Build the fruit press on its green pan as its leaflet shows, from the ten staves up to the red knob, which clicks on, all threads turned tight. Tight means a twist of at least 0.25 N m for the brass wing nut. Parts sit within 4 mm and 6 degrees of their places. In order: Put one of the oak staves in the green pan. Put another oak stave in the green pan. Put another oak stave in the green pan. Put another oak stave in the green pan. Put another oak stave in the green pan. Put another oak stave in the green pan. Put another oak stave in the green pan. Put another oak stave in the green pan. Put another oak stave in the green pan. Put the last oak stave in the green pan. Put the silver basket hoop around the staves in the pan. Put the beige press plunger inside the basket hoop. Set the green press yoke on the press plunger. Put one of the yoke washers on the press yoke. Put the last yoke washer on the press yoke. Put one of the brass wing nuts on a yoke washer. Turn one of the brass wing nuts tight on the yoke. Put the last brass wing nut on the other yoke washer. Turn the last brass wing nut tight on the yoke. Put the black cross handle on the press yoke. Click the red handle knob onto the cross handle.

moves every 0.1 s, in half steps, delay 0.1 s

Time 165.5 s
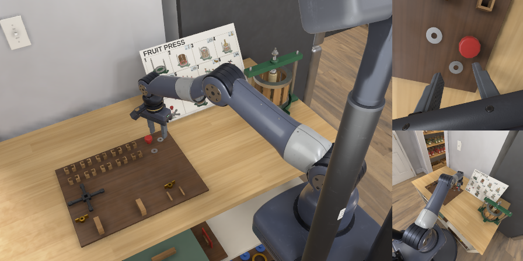C543 R457754513501600500415501553046e515659463

hold
hold
hold
R503496502
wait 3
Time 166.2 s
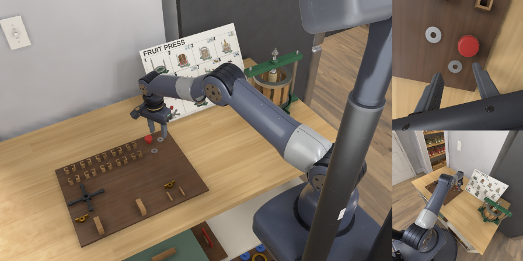C543 R457754514500600500415500553046e515659463

R507516498502500501486
R508534496
R507534498500500500500
R504526498
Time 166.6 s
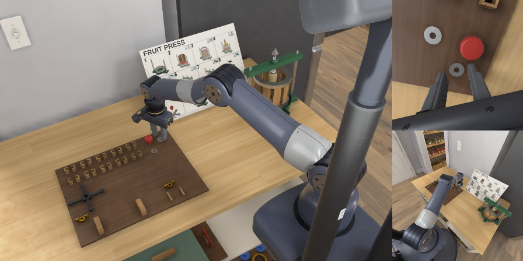C543 R458759513500600500415500553032e515660463

R503512500
hold
R503502500
hold
R503502500500500500495
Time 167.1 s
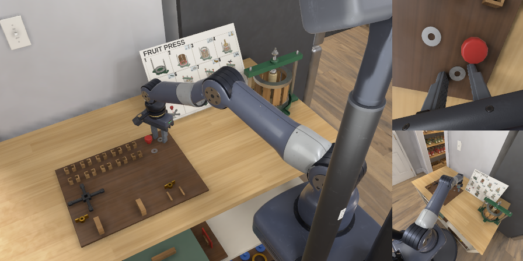C543 R458761513500600500415500553032e514662464

hold
R503502500500500500495
R501502498502500501495
hold
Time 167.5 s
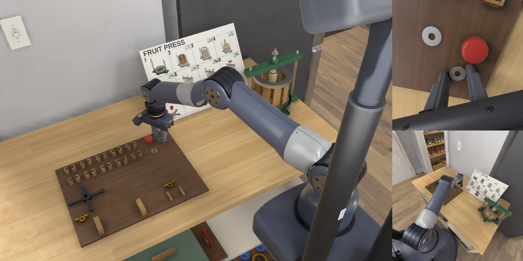C543 R458761513500600500415501553023e514662464

R501502498500500500495
hold
R503502500500500500495
R503500500502500501504
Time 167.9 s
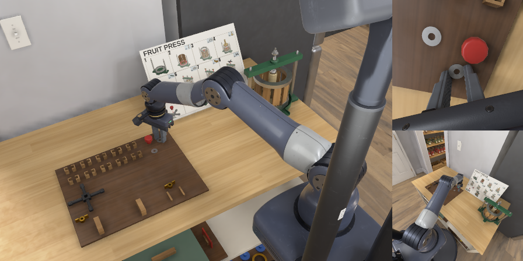C543 R458761513500600500415500553022e514662464

R503490500
R504476501
R516456505500502500500
R536444513500506500500
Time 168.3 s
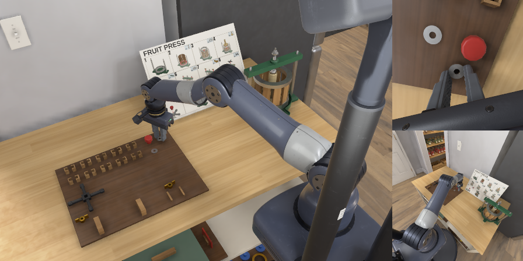C543 R458758514500600500415500553022e515660463

R564436525500512500500
R590432534500516500500
R603432540500516500500
R606432540498516499500
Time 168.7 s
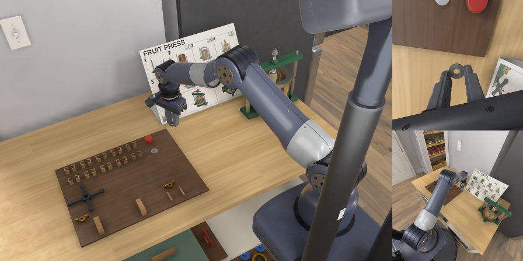C543 R474744520500600501421499561022e523646464

R606432540498518499500
R605432541500518500500
R603432540500518500500
R605432541498518499500
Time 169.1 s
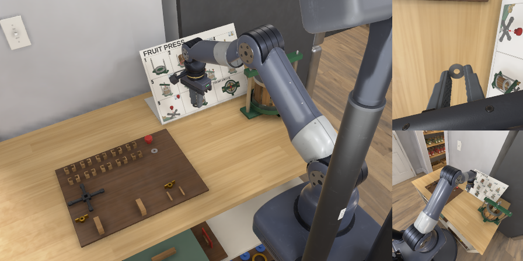C543 R496730529499600500429499571022e538633466

R605432541500516497500
R603434540501516498500
R605434538500518500500
R606436540500518500500
